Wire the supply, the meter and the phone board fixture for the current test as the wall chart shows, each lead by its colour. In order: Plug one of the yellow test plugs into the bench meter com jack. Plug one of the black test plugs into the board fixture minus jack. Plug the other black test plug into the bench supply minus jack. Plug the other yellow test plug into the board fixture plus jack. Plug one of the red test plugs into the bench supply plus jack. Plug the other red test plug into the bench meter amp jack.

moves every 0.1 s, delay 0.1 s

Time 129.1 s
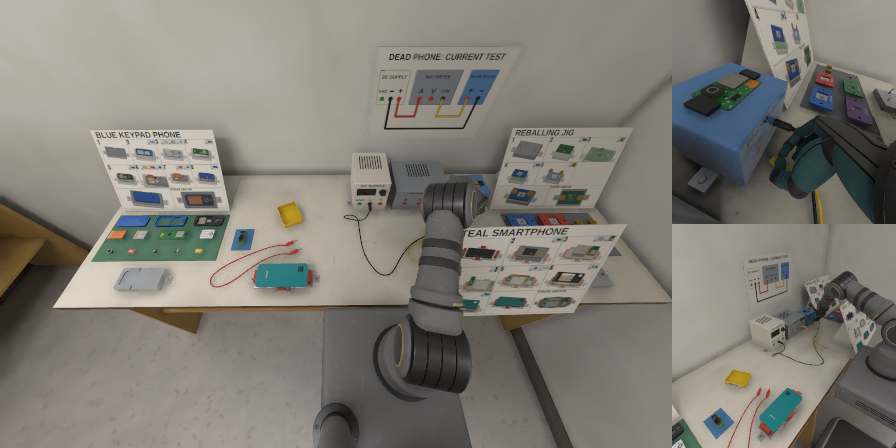C556 R624678386489586551599516495000t514529591i516548592m505536560e555590319

R499504481506512488500m500500501
R500504481505511489500i499503500
R500503483504509491500
R501502486503507493500
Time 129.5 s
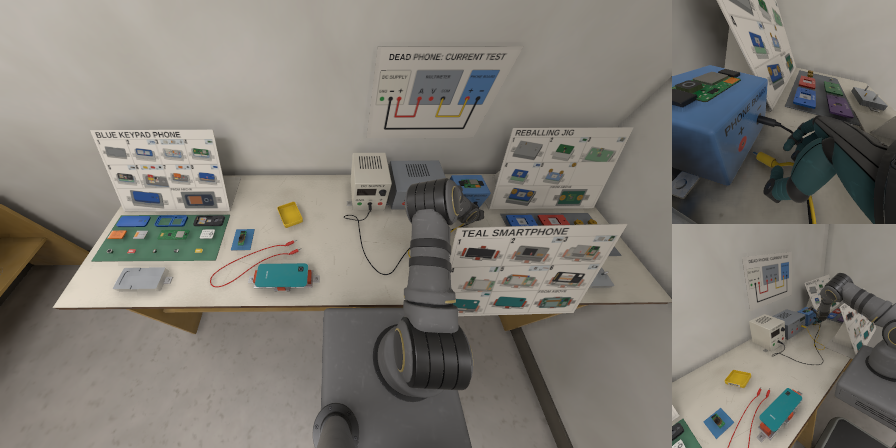C556 R624680380504583556599506484015t514520590i514558591m505536562e547591321

R501501490
R501501493
hold
Ri500499500
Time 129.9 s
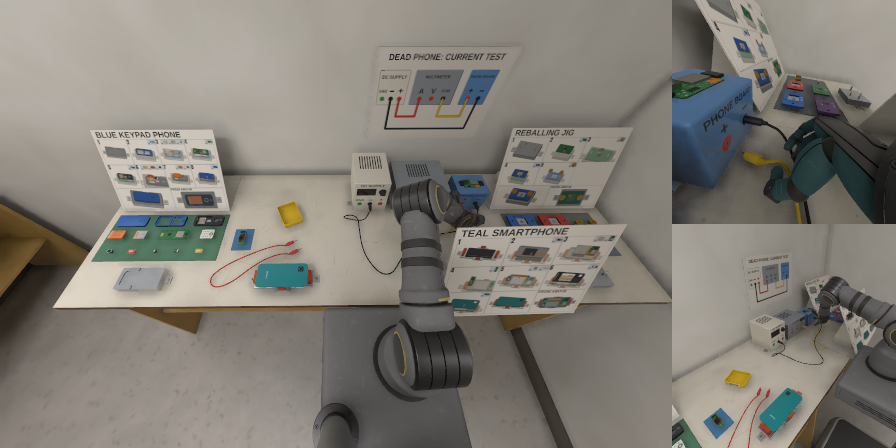C556 R625680377512581557598500478016t514520590i514559591m505536562e543593322

R500500499
hold
hold
hold
